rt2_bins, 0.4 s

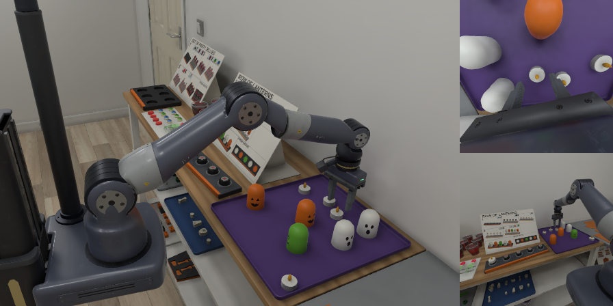R 700 10 62, 0 0 -100, -35 94 0, 54. Base. Camera 108 -792 738, 26 84 -48, 96 -28 2

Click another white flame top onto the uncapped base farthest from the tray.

0 128 129 126 128 128 128 130 128 128 128
